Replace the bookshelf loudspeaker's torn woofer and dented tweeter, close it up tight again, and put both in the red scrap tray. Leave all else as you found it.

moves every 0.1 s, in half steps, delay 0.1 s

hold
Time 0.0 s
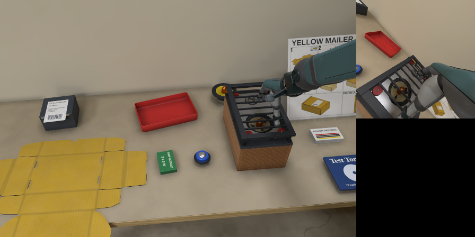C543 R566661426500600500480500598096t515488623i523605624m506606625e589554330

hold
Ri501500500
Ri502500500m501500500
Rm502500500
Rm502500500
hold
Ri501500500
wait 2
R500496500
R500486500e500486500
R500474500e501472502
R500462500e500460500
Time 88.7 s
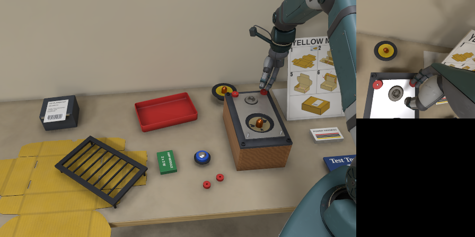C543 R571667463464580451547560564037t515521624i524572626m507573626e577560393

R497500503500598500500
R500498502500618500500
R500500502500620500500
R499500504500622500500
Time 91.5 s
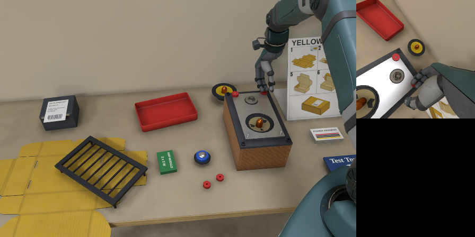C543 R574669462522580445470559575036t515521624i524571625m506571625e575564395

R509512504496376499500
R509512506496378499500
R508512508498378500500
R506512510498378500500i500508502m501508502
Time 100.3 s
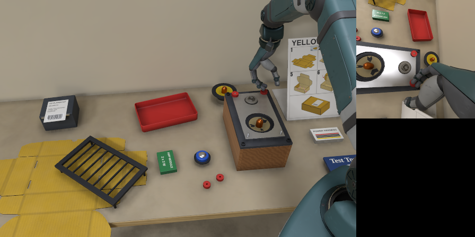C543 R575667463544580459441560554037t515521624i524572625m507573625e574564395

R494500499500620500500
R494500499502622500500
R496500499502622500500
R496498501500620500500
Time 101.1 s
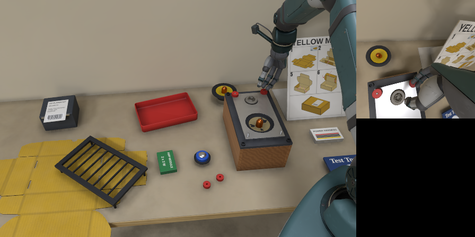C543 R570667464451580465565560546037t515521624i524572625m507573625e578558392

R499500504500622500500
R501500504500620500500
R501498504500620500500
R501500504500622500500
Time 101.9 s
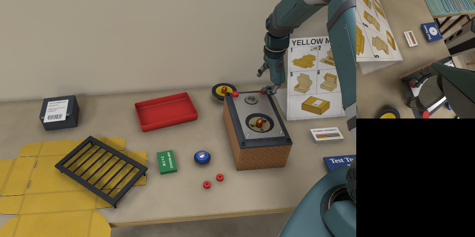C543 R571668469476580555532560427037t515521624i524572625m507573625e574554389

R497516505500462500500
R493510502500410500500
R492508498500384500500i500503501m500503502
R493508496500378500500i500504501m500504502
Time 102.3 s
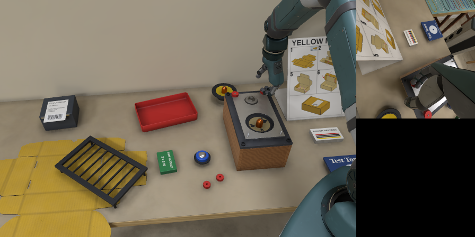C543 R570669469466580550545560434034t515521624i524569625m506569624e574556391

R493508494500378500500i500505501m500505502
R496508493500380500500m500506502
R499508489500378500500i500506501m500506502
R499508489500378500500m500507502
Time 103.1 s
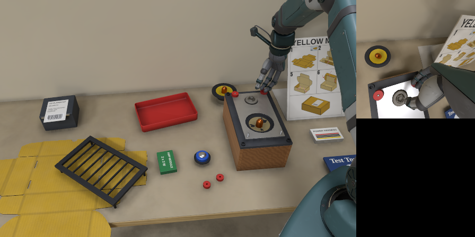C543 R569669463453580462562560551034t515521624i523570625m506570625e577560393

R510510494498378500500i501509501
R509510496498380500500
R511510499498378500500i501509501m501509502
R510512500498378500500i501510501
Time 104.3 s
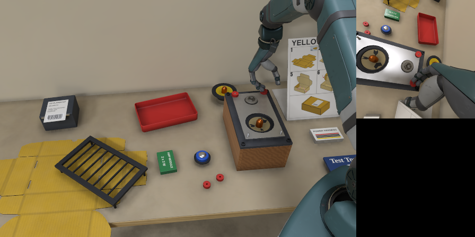C543 R576667464554580473428560535044t515521624i525580626m507580627e573564394

R500500500502504500500i499494500m500493499
R498502500516526502500i499494500m500494499
R499502498532554506500i500495500
R500504498542574513500
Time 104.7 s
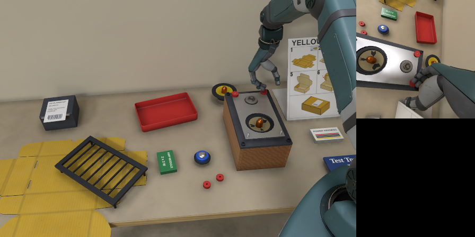C543 R576668464552581473431558544039t515521624i524575626m506574626e573562393

R499506498547580520500
R496510501547580526500
R495510503548578532500
R497510503543568533500
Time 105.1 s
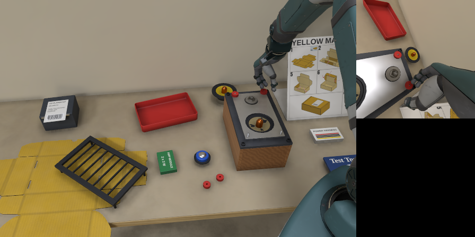C543 R574670464526594479465529589037t515521624i524572626m506573625e575550387

R498510501535552531500
R498514501522530520500
R498518501
R500520502502502500500
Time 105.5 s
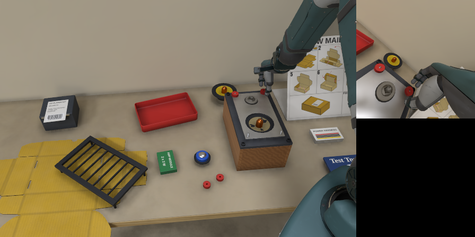C543 R573672465501600499500501600037t515521624i524572626m506573625e576548385

R500516502t500504500i500495500m500495500
R500510500t500511500i500487500m500488500
Rt500511500m500488500
R500500500500500500500t500510500i500493500m500495500
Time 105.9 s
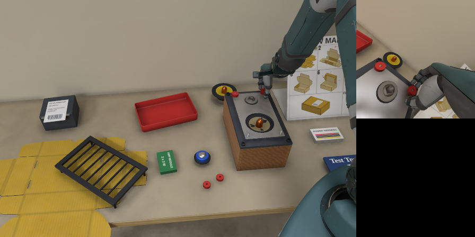C543 R573675466500600500501500600028t515525624i524567626m507568625e576550387

Rt500501500i500499499m500499500
Rt500502499i499496499m500498499
Rt501506497i499494498m500496498
Rt501510497i499492498m500495498
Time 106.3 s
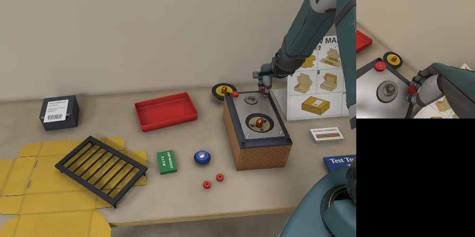C543 R573675466500600500501500600018t515529625i524563626m507563626e576550387

hold
Rm499495499
hold
R500494500
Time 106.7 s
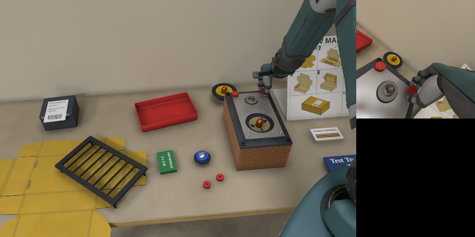C543 R573675466500600500501500600016t515530624i525561626m507561625e576550387

R500488500m500496498
R500490500
hold
hold
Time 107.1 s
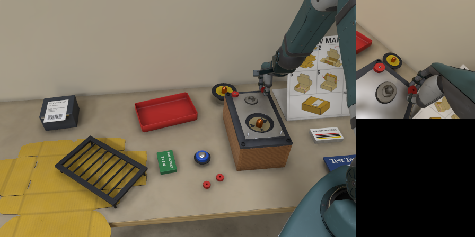C543 R573674466500600500501500600016t515530624i525561626m506560625e576549386

R500484500
R494468499500498500500
R468466494500494500500
R439472489500488500500
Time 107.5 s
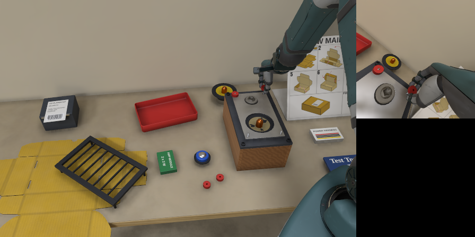C543 R573672466500600500501500600016t515530624i525561626m506560625e576547385

R413484485500484500500
R396494478500480500500
R390498471500478500500
R389500466500478500500
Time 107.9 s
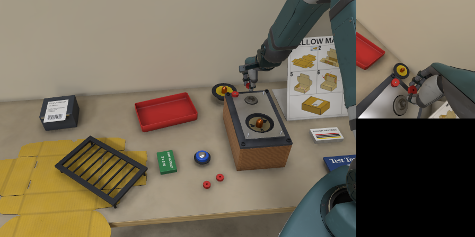C543 R559667463500600500491500600016t515530624i525561626m506560625e568544382

R390502462500478500500
R393506459500478500500
R403526457500480502500
R415550460500484502500
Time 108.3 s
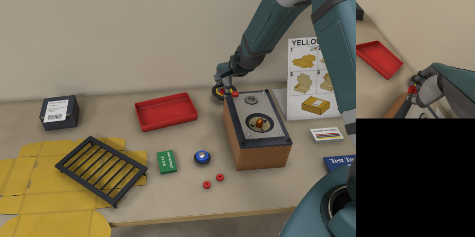C543 R533667455501600500472500596016t515530624i525561626m506560625e558543379

R441578473500488502500
R467598486500494500500
R485608492
R493610496
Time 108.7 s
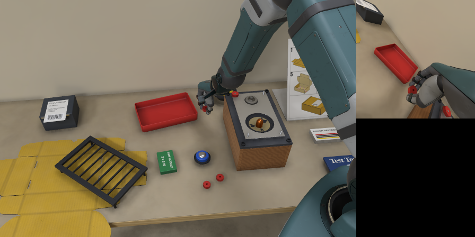C543 R521680450500600500464500593016t515530624i525561626m506560625e550553384

R499602498500500500500
R500586500
R500560500
R500534500
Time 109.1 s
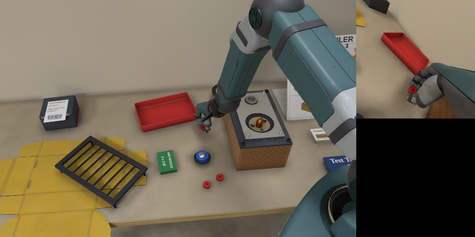C543 R520704449500600499464501593016t515530624i525561626m506560625e546570392

R500514500
hold
hold
Rt501505499i499497499m500499500
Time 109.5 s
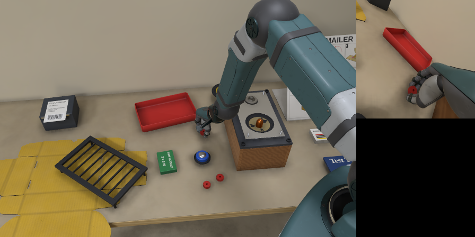C543 R520708449500600500464500593015t515530624i525560625m506560625e546574393

Rt500501500i500501500m500499500
Rt500498500i500502500m500502500
Rt500495500i500504500m500504500
Rt500493500i500508500m500507500
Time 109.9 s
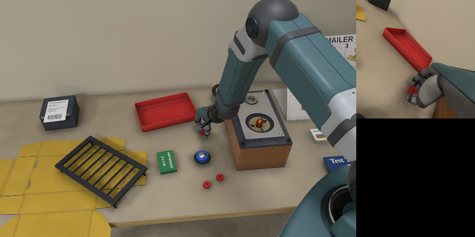C543 R519708449500600500464500593017t515529624i525561625m506561625e546574393

Rt500493500i500509500m500507500
Rt500493500i499509500m500506500
Rt500494500i499507500m500504500
R502496499t500495501m500503501
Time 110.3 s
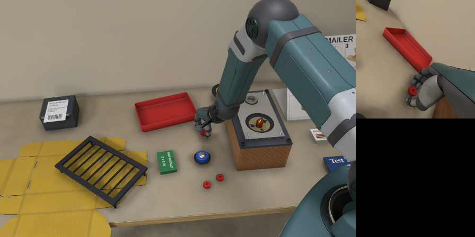C543 R519708449500600500464500593031t515524624i524569625m506569625e546574393

R502482499t500501501i500502501m500501501
R500458500t501508499i500497500m500497499
R500432500t501513498i500494499m500494498
R500412498t501509498i500495499m500496498
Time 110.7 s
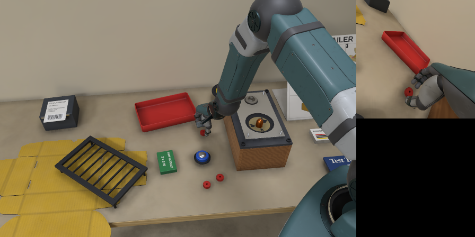C543 R520704449500600500464500593032t515524624i523572625m506570625e546570392

R500398500t500500501i500499500m500501500
R502390500498504501500t499492502i500504501m500505502
R504390501495510505500t499490502i500505501m500506502
R509400506486528515500
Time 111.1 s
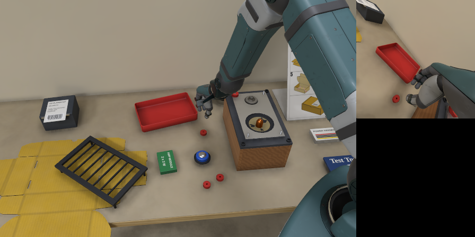C543 R520680449499600499466500594028t515527624i523570625m506569625e549553384

R516418512475554527500
R523446516466578537500
R526474519463592540500
R528490521461600540500
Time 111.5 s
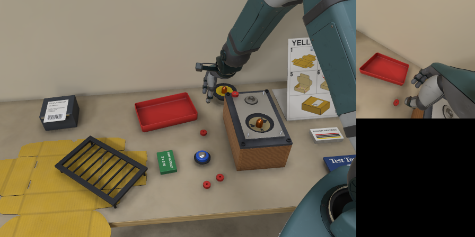C543 R522665451474595486508516598036t515522625i523572625m506572626e555542377

R532494522462604538500
R533494525465606535500
R537496526468608531500
R537496526469610527500
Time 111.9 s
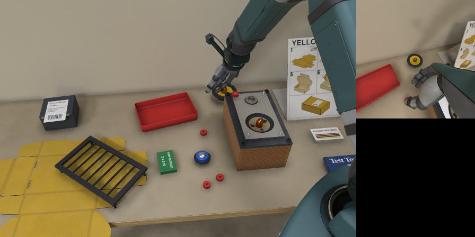C543 R527663456441580497563549560036t515522625i523572625m506572626e558543379

R539498524469612523500
R541498525470612519500
R541498525472612514500
R542500523473612510500
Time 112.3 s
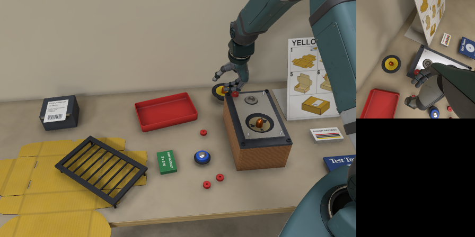C543 R536662462440573532573567486036t515522625i523572625m506572626e560545382

R540504520474608504500
R535514517479590501500
R522524512488560499500
R511524505494532499500
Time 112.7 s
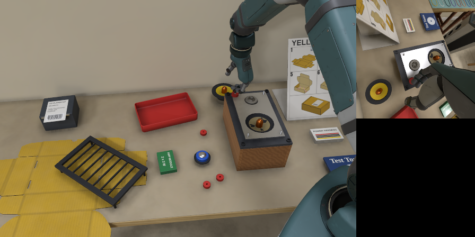C543 R545664467469579553541561432036t515521625i523572625m506572626e561552387

R504512501498512500500
hold
R500500500
hold
hold
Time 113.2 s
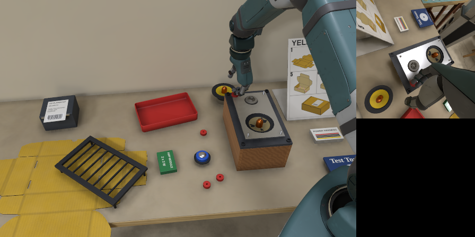C543 R546667468474580554534560428036t515521625i523572625m506572626e561555388

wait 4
R500506498
R500514498
R497524503
R494528509500490500500
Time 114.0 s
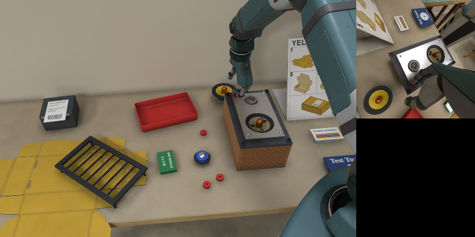C543 R546669467474580554535560428036t515521625i523572625m506572626e561555389

R493520504500450500500
R489516501500406500500m500504501
R488514497500384500500i501505502m501506502
R489514495502378500500i501507502m501507502
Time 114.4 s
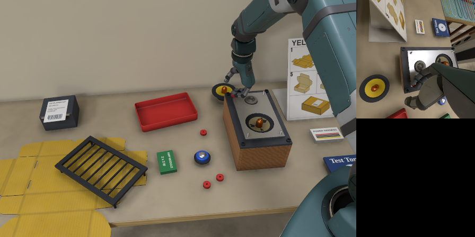C543 R544670467453580537563560450031t515521625i523568624m506568624e561557390

R492514492502376500500i501508502m501508503
R494514490500378500500i501509502m501509503
R497514489500378500500i501510502m501510503
R499514487500378500500i502511502m501510503
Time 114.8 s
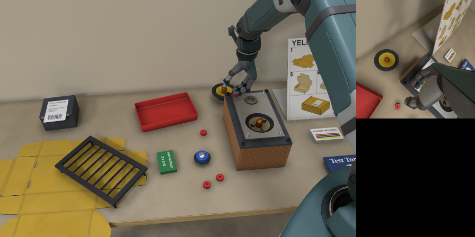C543 R543670464440580493579560509032t515521625i523568625m506568624e563558391

R501516488500378500500i502511501m501511502
R505516489500378500500i502512501m500511503
R506516491500378500500i501512501m500512503
R508516492498378500500i501513501
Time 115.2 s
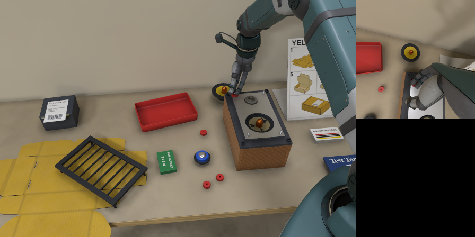C543 R545670460474580446534560573033t515521625i524569625m506569624e564561393

R510516494498378500500m500513503
R511516499496378499500i502513501m501513503
R512516501496378499500i502513502
R512514503498378500500i502514502m501513503
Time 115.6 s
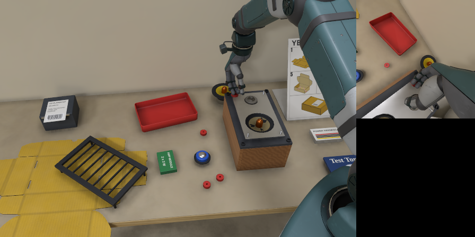C543 R548670460520581444473559576034t515521625i524570625m506570624e562565394

R509514506498378500500m500514503
R506514508496378499500i501514501
R504514509496378499500i501514501
R503514511496378499500i501514501m500513503
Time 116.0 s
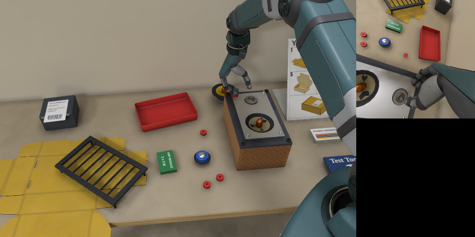C543 R552669463558580487422560519036t515521625i524571625m506572625e560565394

R500514510498378500500
R498514510498378500500
R494514509498378500500
R492514506498378500500
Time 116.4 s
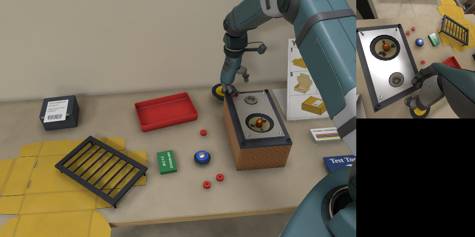C543 R551669467547580538437561451037t515521625i524573625m506573625e559562392

R491514504498380500500
R492512500498386500500
R495500495498428500500
R499490489498480500500m501511502
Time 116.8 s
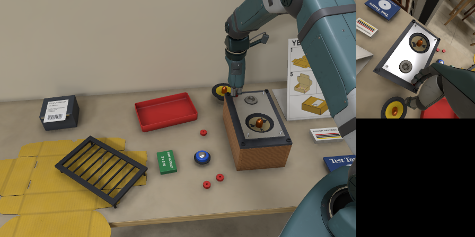C543 R548669469504579561494561421038t515521625i524574625m506574626e559559390

R500490490498544500500i502509501
R503496495500594500500i501504501m501504501
R503502497500616500500i500499501m500494499
R502502499500620500500i500496500m499490498
